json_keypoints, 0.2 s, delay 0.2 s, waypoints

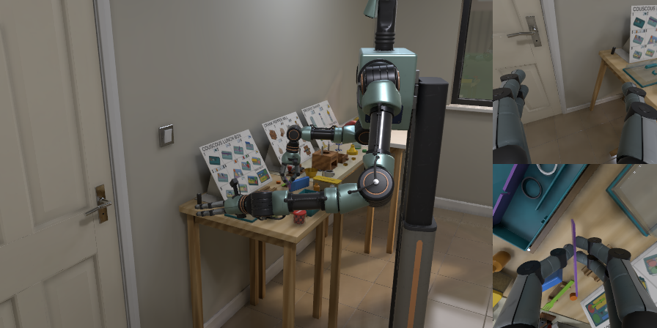R 415 -367 938, 10 3 -100, 91 39 10, 0, tips 0 -8 145, 12 7 146, -12 6 146. L 560 312 1082, 75 -58 -32, -62 -78 -4, 126, tips 0 75 145, 12 -74 147, -12 -74 147. Base. Camera 161 1643 1661, 21 -93 -30, -98 -22 -1
{"right": {"points": [403.8, -370.8, 1056.9, 406.0, -371.3, 936.5, 424.3, -363.5, 938.5], "thumb": [0.0, -7.9, 144.5], "index": [11.5, 6.6, 146.0], "middle": [-11.5, 6.2, 146.3]}, "left": {"points": [469.6, 381.7, 1120.4, 514.4, 255.0, 1079.3, 604.9, 369.6, 1084.9], "thumb": [0.0, 75.1, 145.4], "index": [11.5, -74.1, 146.5], "middle": [-11.5, -74.1, 146.5]}, "base": [0.0, 0.0, 0.000]}

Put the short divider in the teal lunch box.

{"right": {"points": [305.8, -345.9, 1056.1, 306.5, -346.0, 935.7, 318.3, -330.0, 937.4], "thumb": [0.0, 11.5, 134.0], "index": [11.5, -8.0, 139.3], "middle": [-11.5, -8.9, 138.7]}, "left": {"points": [469.9, 381.2, 1120.4, 514.9, 254.6, 1079.3, 605.3, 369.2, 1084.9]}, "base": [0.0, -0.6, 0.000]}
